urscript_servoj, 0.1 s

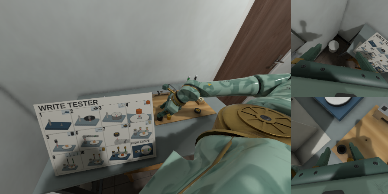R joints 86 109 -102 140 -123 48 -3, 330 -370 84, 48 24 -84, 44 -90 0, 60. L joints 67 119 -18 131 -87 86 1, 320 391 409, 68 -9 -73, -8 -100 5, 110. Torso joints 359. Base. Head -43 41. Camera 121 -57 504, 56 -52 -65, -68 -73 0
servoj([1.4947, 1.9013, -1.7720, 2.4503, -2.1458, 0.8456, -0.0489]) # right
rq_move(116) # right
servoj([1.1701, 2.0795, -0.3080, 2.2792, -1.5159, 1.5000, 0.0107]) # left
rq_move(0) # left
set_torso([0.359])
set_base([0.000, 0.000, 0.0000])
set_head([-0.7460, 0.7088])

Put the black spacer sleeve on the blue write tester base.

servoj([1.4822, 1.8820, -1.8082, 2.4247, -2.1694, 0.8031, -0.0290]) # right
servoj([1.1669, 2.0787, -0.3053, 2.2790, -1.5168, 1.4998, 0.0123]) # left
